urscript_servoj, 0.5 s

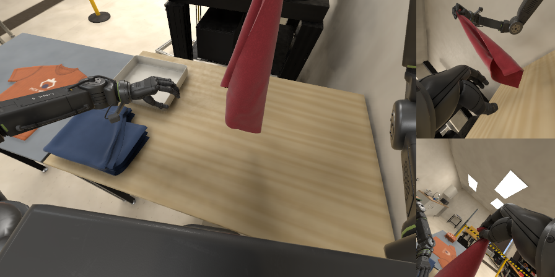R joints 76 28 -28 89 120 -64 -29, 500 -36 561, 3 81 -59, 2 59 81, 0, tips 12 35 104, 19 42 106, 3 40 106, -11 38 102, -23 40 92. L joints 63 72 -84 104 -6 34 77, 490 180 201, 24 -64 -73, -29 67 -68, 44, tips 13 -11 104, 18 -67 105, 3 -68 105, -11 -68 102, -23 -69 92. Torso joints 745. Base. Head 8 58. Camera 122 11 600, 52 7 -85, 14 -99 0
servoj([1.3263, 0.4813, -0.4884, 1.5466, 2.0860, -1.1219, -0.5069]) # right
rq_move(255) # right
set_thumb([0.012, 0.035, 0.104]) # right
set_index([0.019, 0.042, 0.106]) # right
set_middle([0.003, 0.040, 0.106]) # right
set_ring([-0.011, 0.038, 0.102]) # right
set_little([-0.023, 0.040, 0.092]) # right
servoj([1.1070, 1.2539, -1.4603, 1.8213, -0.1118, 0.5911, 1.3359]) # left
rq_move(117) # left
set_thumb([0.013, -0.011, 0.104]) # left
set_index([0.018, -0.067, 0.105]) # left
set_middle([0.003, -0.068, 0.105]) # left
set_ring([-0.011, -0.068, 0.102]) # left
set_little([-0.023, -0.069, 0.092]) # left
set_torso([0.745])
set_base([0.000, 0.000, 0.0000])
set_head([0.1407, 1.0127])

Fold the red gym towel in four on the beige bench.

servoj([1.3760, 0.4000, -0.4933, 1.4080, 2.2361, -1.3041, -0.6184]) # right
set_thumb([0.018, 0.070, 0.082]) # right
set_index([0.015, 0.021, 0.094]) # right
set_middle([0.005, 0.028, 0.098]) # right
servoj([1.1302, 1.1809, -1.4344, 1.6525, -0.1032, 0.8795, 1.3217]) # left
rq_move(116) # left
set_thumb([0.013, -0.011, 0.105]) # left
set_index([0.018, -0.068, 0.105]) # left
set_middle([0.003, -0.067, 0.105]) # left
set_base([0.000, 0.000, -0.0001])
set_head([0.1437, 1.0125])
